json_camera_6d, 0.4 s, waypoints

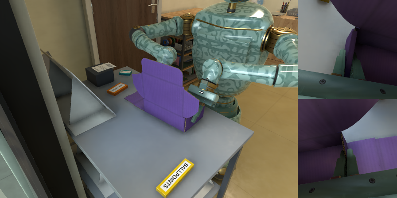R 4 5 878, -36 93 8, -75 -34 56, 2. L 165 75 761, -40 91 11, -73 -39 56, 11. Base. Camera 534, 0 -83 -55
{"right": {"position": [0.004, 0.005, 0.878], "rotation": [-0.548, -0.143, -0.824, -0.754, -0.342, 0.560], "gripper": 0.002}, "left": {"position": [0.165, 0.075, 0.761], "rotation": [-0.554, -0.141, -0.821, -0.731, -0.390, 0.560], "gripper": 0.011}, "base": [0.000, 0.000, 0.000]}

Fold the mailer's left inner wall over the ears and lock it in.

{"right": {"position": [0.003, 0.006, 0.880], "rotation": [-0.541, -0.138, -0.830, -0.752, -0.362, 0.551], "gripper": 0.000}, "left": {"position": [0.165, 0.076, 0.763], "rotation": [-0.552, -0.144, -0.821, -0.732, -0.387, 0.560], "gripper": 0.006}, "base": [0.000, 0.000, 0.000]}
